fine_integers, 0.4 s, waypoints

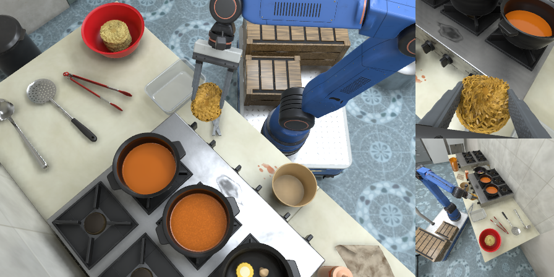R 399 -426 920, 63 -18 -76, -25 -97 2, 74. Camera 858 -416 1832, -35 -1 -94, -2 100 0
39881,-42625,92001,28313,-3536,10420,7368

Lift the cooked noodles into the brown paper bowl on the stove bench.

47076,-37253,91845,29288,-817,10350,7129
